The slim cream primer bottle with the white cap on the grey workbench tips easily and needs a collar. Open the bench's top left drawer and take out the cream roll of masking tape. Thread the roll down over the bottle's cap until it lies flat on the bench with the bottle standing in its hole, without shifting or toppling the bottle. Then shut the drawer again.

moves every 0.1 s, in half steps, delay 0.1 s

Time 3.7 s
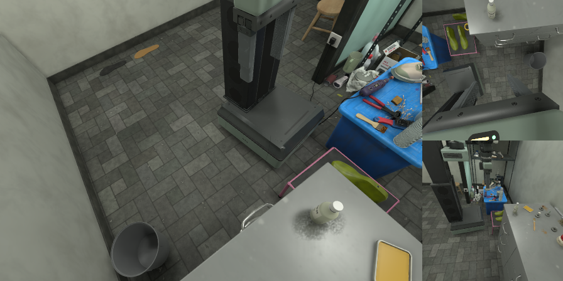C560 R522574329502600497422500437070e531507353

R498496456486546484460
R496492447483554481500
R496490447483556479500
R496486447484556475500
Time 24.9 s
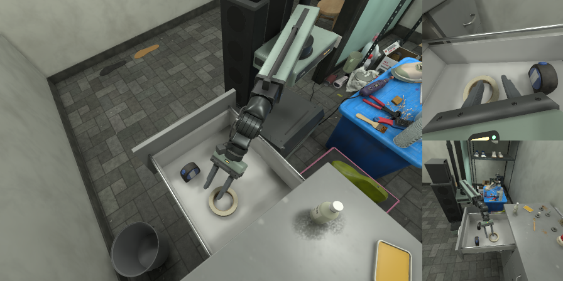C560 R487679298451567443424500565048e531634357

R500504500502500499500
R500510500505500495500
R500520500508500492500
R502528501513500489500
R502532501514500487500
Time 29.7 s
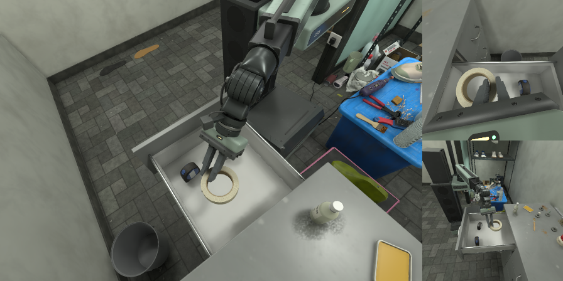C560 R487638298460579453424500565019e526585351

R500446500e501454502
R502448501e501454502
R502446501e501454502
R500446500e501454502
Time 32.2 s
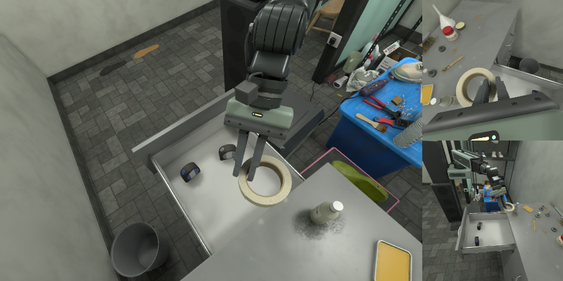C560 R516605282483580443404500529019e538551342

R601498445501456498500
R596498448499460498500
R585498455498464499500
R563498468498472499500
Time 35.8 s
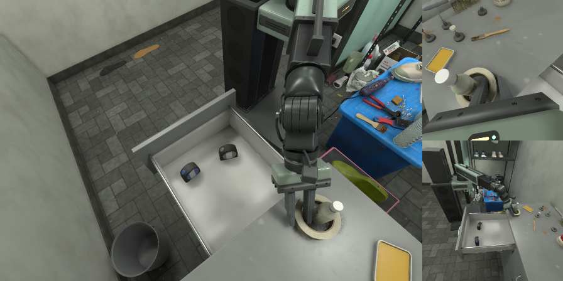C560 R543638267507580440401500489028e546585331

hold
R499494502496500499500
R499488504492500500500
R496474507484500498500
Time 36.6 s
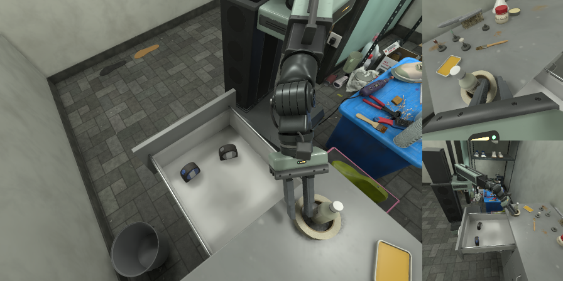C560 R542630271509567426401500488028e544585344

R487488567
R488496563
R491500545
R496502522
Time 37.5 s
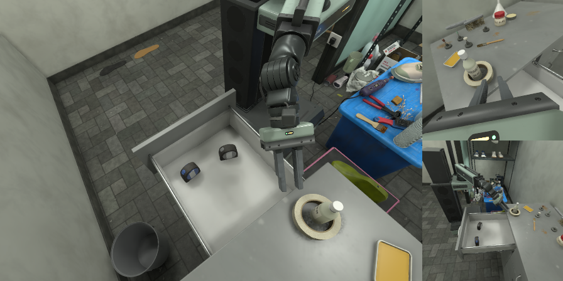C560 R540628284509565424401500488028e542585358

R460504530504494501500
R447508549504492501500
R432510564506490502500
R425510568505488504500
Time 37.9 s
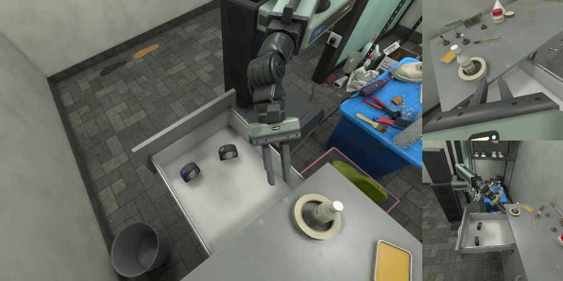C560 R532629290512566426401500484028e535585362

R424510570505488504500
R427510575506488502500
R428510578506488502500
R430512580505488504500
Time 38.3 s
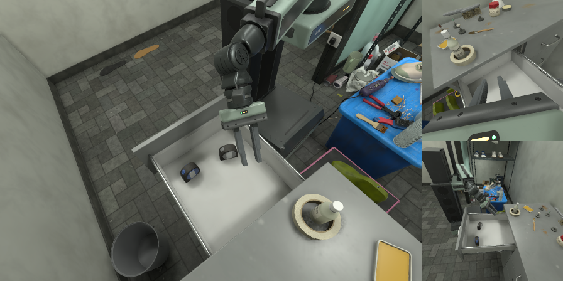C560 R515631307518569430403499474028e516585375

R430510578505490504500
R430510578506488502500
R430510578506488502500
R430510580506488502500
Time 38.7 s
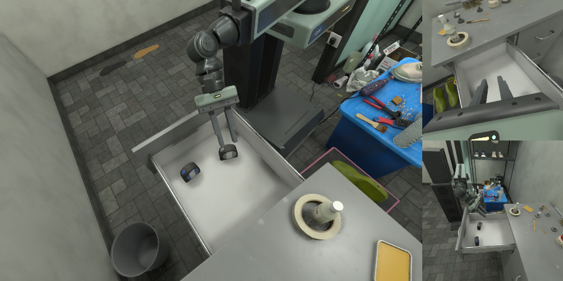C560 R502632322522571433406498467028e505585384

R430510580506488502500
R430510578506488502500
R428508578506488502500
R428508578506488502500
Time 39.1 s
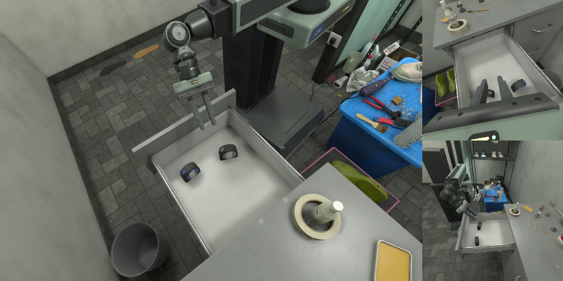C560 R487634339527573438409498459028e490585395

R428508579506486502500
R428508578506486502500
R428508578506488502500
R431512574508488502500
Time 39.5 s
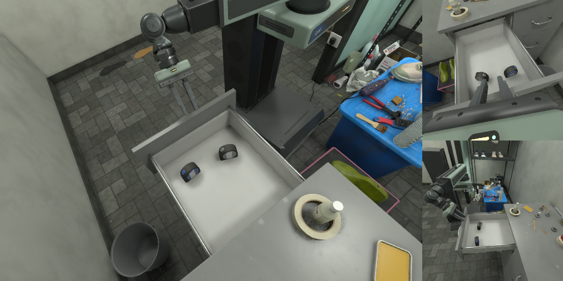C560 R472635355532575443413499450028e473585405

R444522557515488506500
R464532533521492512500
R488538507525496515500
R505534491522498517500
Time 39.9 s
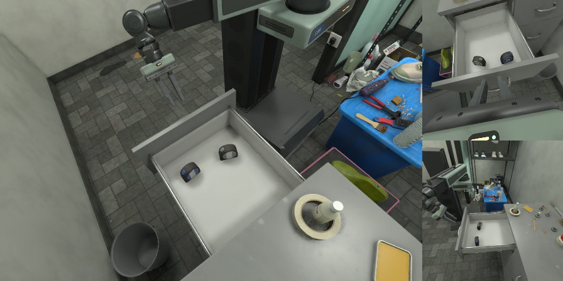C560 R460640368532583454418500443028e463584407

R510526488517500513500
R507516491512500508500
hold
hold
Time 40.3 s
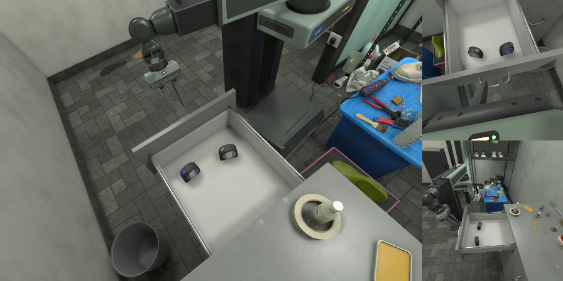C560 R462645366526590464418500443028e467585401

hold
R500502500
R500510500e502510501
R500526500e502526501
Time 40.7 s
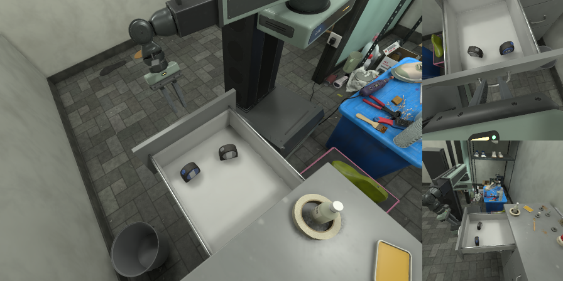C560 R462645366526590464418500443028e467585401

R500542500e504540499
R500550500e504546499
R500544500e502544501
R500532500e502532501
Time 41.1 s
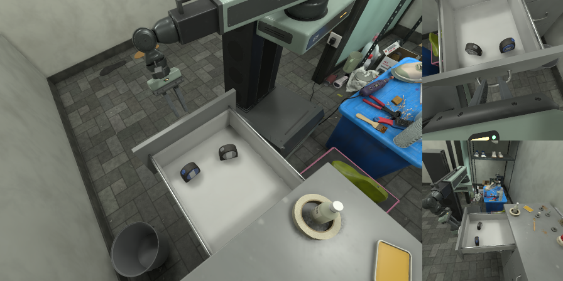C560 R462654366525590464418500443028e467594401

hold
hold
hold
hold
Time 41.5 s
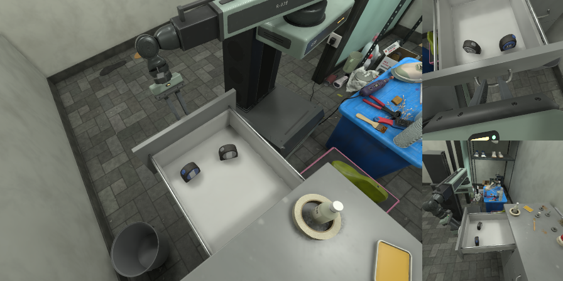C560 R462656366526590464418500443028e467596401

R507500490
R515500477
R522500467499502502500
R527500462
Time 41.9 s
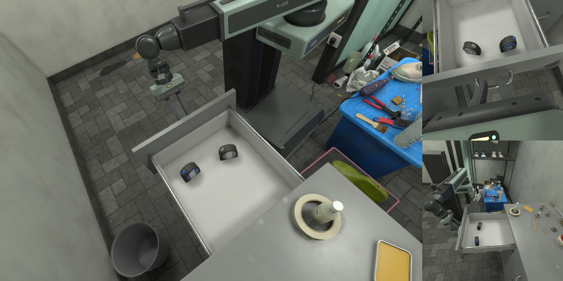C560 R464656363525590464418500443028e469596398

R533500457500500500500
R539498442
R549498429
R558498419
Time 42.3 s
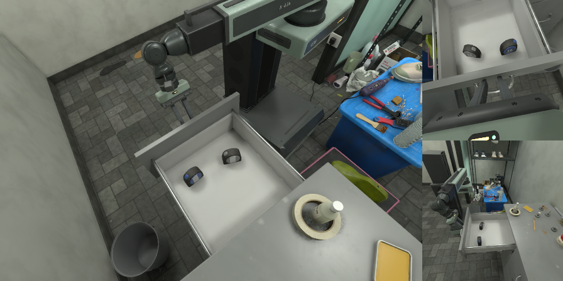C560 R470657353525590464418500443028e476596389

R563498408
R566498406
R566498406
R564498406
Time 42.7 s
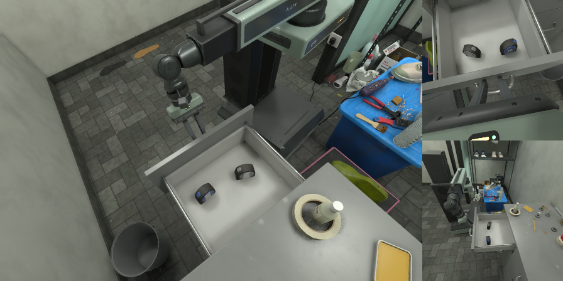C560 R483657335524590464418500443028e487596373

R563498408
R563498408
R563498410
R563498410
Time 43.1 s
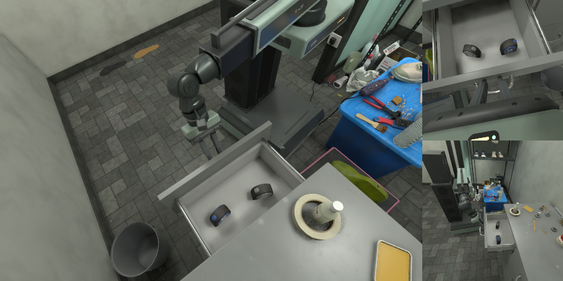C560 R494657318525590464418500443028e494596361

R563498408
R563498408
R561498409
R560498413
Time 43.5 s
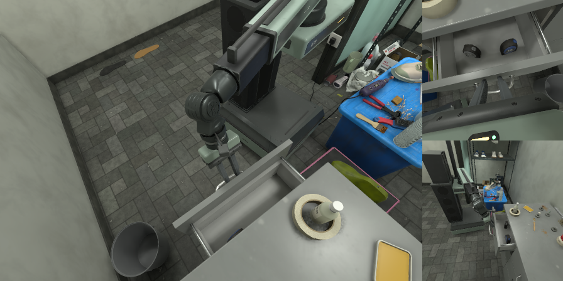C560 R509657297525590464418500443028e507596340

R553498421
R543498435
R532498451
R525498461
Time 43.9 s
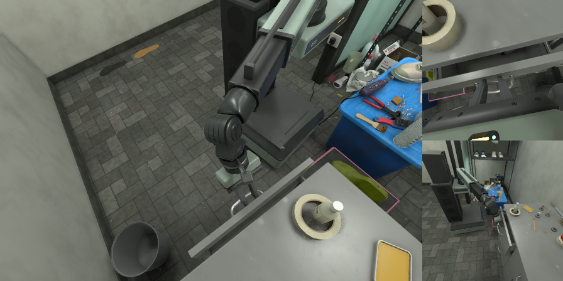C560 R519657282525590464418500443028e515596327

R524498465
R522498465
R521498469
R515498475
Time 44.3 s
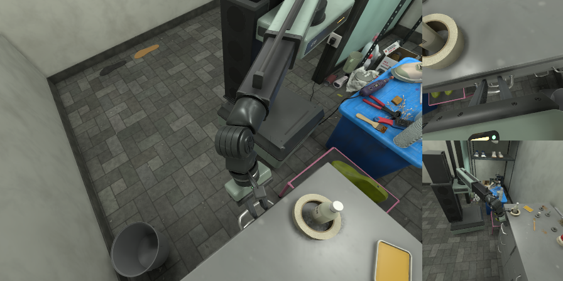C560 R524657275525590464418500443028e519596320

R508498488
hold
hold
R498498499
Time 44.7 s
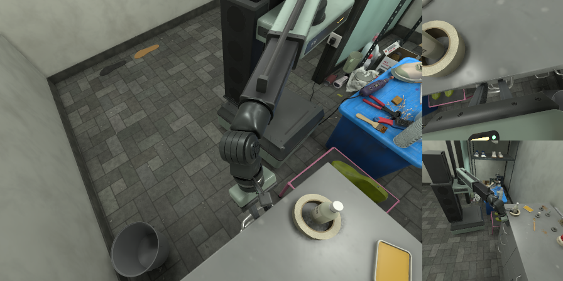C560 R525656273525590465418500443028e519596319

R490498512498500499540
R476498535500500500540
R462498554500500500540
R457500563500500500540
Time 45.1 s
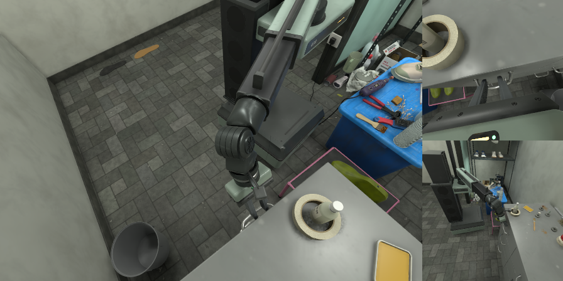C560 R521656279525590464418500443028e515596326

R460500560500500500540
R469500545500500500540
R479502529500500500540
R490502514500500500534
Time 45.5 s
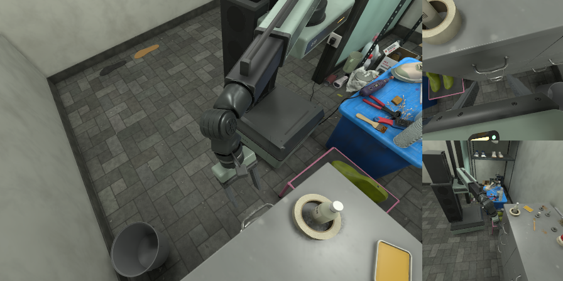C560 R514656289525590464418500443106e510596335

hold
hold
hold
hold
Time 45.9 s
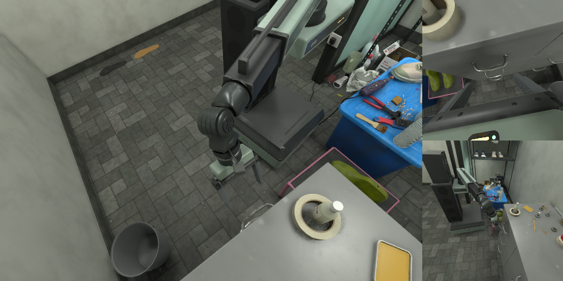C560 R514656290525590464418500443110e510596335

hold
hold
hold
hold
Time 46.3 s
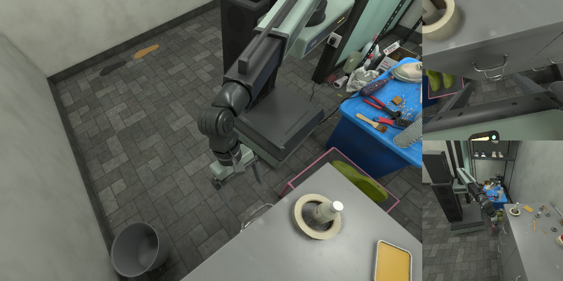C560 R514656290525590464418500443110e510596335

hold
hold
hold
hold
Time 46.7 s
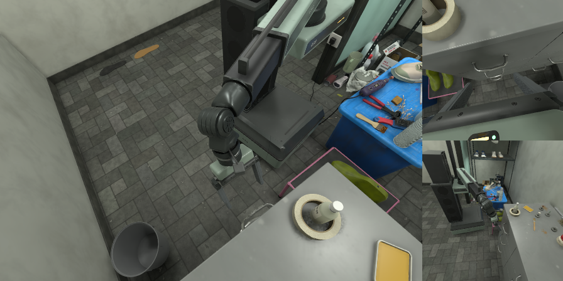C560 R514656290525590464418500443110e510596335

done
